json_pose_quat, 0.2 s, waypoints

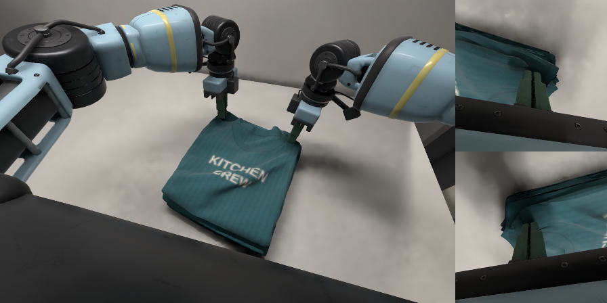R 555 -69 900, -14 11 -98, -97 20 17, 2. L 600 143 899, -17 -5 -98, 97 -21 -16, 3. Base. Head 14 54. Camera 181 18 1311, 56 14 -81, 25 -97 0
{"right": {"position": [0.555, -0.069, 0.900], "rotation": [0.020, 0.627, -0.774, -0.091], "gripper": 0.002}, "left": {"position": [0.600, 0.143, 0.899], "rotation": [0.035, -0.772, -0.629, 0.084], "gripper": 0.003}, "base": [0.000, 0.000, 0.000], "head": [0.251, 0.950]}

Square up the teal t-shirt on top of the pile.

{"right": {"position": [0.544, -0.067, 0.930], "rotation": [0.008, 0.628, -0.774, -0.076], "gripper": 0.006}, "left": {"position": [0.589, 0.143, 0.930], "rotation": [0.020, -0.774, -0.629, 0.072], "gripper": 0.006}, "head": [0.250, 0.950]}
